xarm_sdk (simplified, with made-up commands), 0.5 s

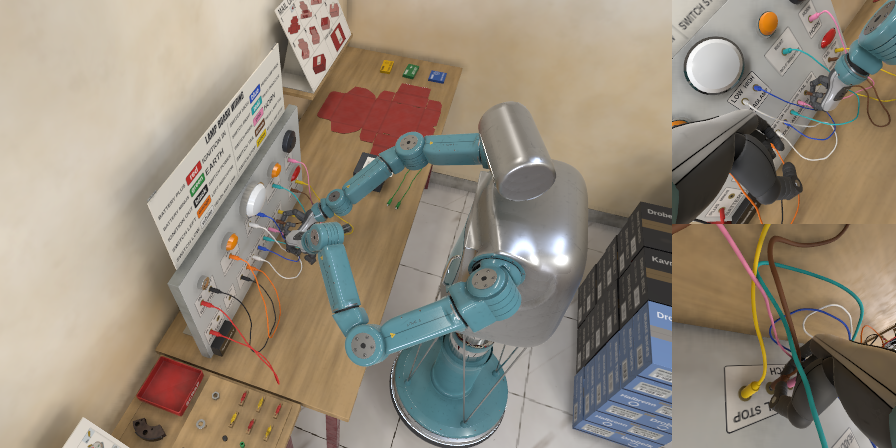R 705 -42 101, 100 1 -6, -5 70 -71, 1, tips 18 35 106, 19 56 108, 7 45 63. L 553 129 194, 1 0 -100, -95 31 -1, 12, tips 18 -28 107, 17 -66 108, 6 -43 74. Base. Camera 200 877 1329, 20 -61 -77, -95 -32 0
right.set_servo_cartesian([704.6, -41.7, 100.7, -94.8, 44.7, -93.0])
right.set_gripper_position(7)
right.move_thumb(17.8, 35.0, 106.1)
right.move_index(18.5, 56.3, 108.4)
right.move_middle(6.7, 45.2, 62.7)
left.set_servo_cartesian([553.0, 129.0, 193.7, -179.6, 0.2, -108.3])
left.set_gripper_position(107)
left.move_thumb(17.5, -27.6, 106.6)
left.move_index(17.4, -66.2, 107.6)
left.move_middle(6.5, -43.3, 74.1)
base.move(0.0, 0.0, 0.0)

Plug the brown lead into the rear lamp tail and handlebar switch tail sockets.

right.set_servo_cartesian([715.1, -42.8, 100.9, -94.9, 44.7, -93.0])
right.set_gripper_position(0)
right.move_thumb(19.9, 53.9, 94.0)
right.move_index(22.7, 37.4, 95.1)
right.move_middle(6.7, 45.2, 62.6)
left.set_servo_cartesian([552.8, 128.8, 193.8, -179.6, 0.2, -108.3])
left.set_gripper_position(105)
left.move_thumb(17.6, -27.4, 106.5)
left.move_index(17.4, -66.6, 107.1)
left.move_middle(6.5, -44.0, 74.4)
